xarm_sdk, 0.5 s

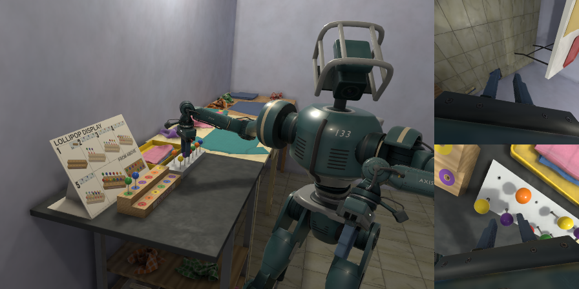R 93 -649 98, 0 1 -100, -36 -93 0, 40. L 410 217 182, 57 0 -82, 82 1 57, 28. Base. Camera 1122 424 659, -72 -62 -33, -67 74 7
right.set_servo_cartesian([92.9, -648.9, 98.4, -179.8, 0.3, -21.2])
right.set_gripper_position(311)
left.set_servo_cartesian([409.5, 216.5, 181.5, 145.1, 0.4, 90.3])
left.set_gripper_position(218)
base.move(0.0, 0.0, 0.0)

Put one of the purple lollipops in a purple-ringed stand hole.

right.set_servo_cartesian([92.6, -648.9, 79.2, -179.9, 0.2, -21.2])
left.set_servo_cartesian([409.4, 216.7, 181.7, 145.1, 0.3, 90.3])
